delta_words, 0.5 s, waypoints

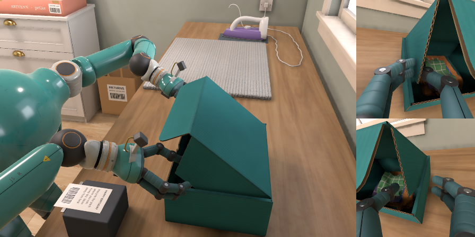R 1 454 510, 90 42 16, 10 16 -98, 62, tips 0 -40 146, 12 39 146, -12 39 147. L 71 462 816, 81 40 -43, -39 -17 -90, 0, tips 0 8 144, 12 -7 145, -12 -9 146. Base. Camera 1382, 0 53 85, 100 0 0

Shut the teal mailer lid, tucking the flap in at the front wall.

R left 38 up 23 near 18 tipnear 9 ccw 7 tipleft 4 open 1t500500500i500499500m500500500 L right 0 tipaway 0t500488494i500503499m500512495 B500500500
